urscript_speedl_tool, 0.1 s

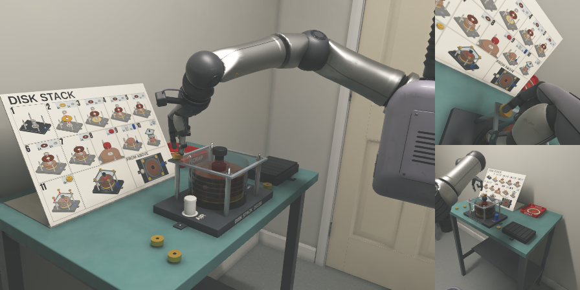R -77 220 751, 0 100 0, -44 0 90, 19, tips 13 18 104, 13 62 106, 5 36 62, -8 34 56. Base. Camera 388, 1 27 96, 100 -5 0

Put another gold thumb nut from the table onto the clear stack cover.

speedl(in_tool([0.105, -0.166, 0.115, 0.00, 0.01, -1.12]), a=5)
rq_move(195)
set_thumb([0.000, 0.000, 0.000])
set_index([0.000, 0.000, 0.000])
set_middle([0.000, 0.000, 0.000])
set_ring([0.000, 0.000, 0.000])
set_base([0.000, 0.000, 0.00])
